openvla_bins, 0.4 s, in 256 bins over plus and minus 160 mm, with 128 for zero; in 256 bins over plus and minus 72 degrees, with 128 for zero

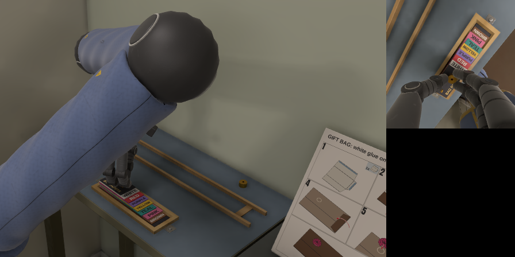R -172 119 1251, -3 87 48, -24 46 -85, 9, tips 0 -17 177, 15 14 177, -15 16 178. Base. Camera 775, 4 -87 -48

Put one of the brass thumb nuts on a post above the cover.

128 129 126 126 188 162 0 128 128 128 128 128 128 128 128 128 128 128 128
